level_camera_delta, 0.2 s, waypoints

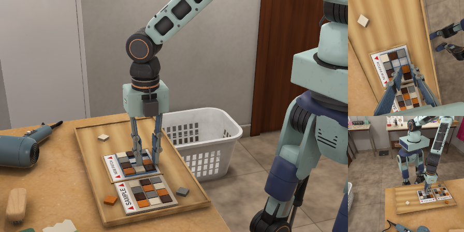R -64 612 1020, 0 100 0, 95 0 31, 28. Base. Camera 653, 0 44 90, 100 0 0

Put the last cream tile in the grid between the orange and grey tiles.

R499491500500499500500 B500500500
